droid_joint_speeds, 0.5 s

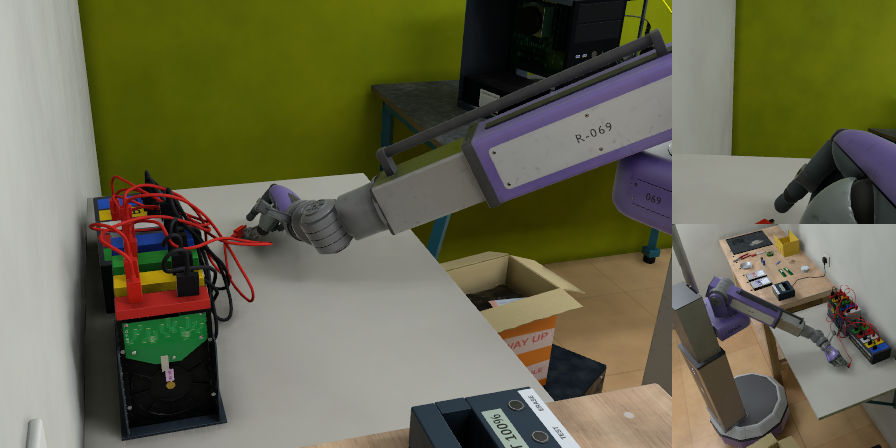R joints 51 60 125 -98 -43 156, 395 -623 25, 33 -67 -67, -58 -70 42, 5, tips 15 31 122, 15 65 123, 6 36 87, -9 32 78, -18 32 70. Torso joints 705. Base. Camera 974 449 604, -52 -74 -43, -82 57 2

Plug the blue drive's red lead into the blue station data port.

[0.03, 0.00, -0.064, -0.01, 0.02, 0.00, 0.95, 0.000, 0.000, 0.000, 0.000, 0.000, 0.000, 0.000, 0.000, 0.000, 0.000, 0.000, 0.000, 0.000, 0.000, 0.000, 0.000, 0.000, 0.000, 0.000]
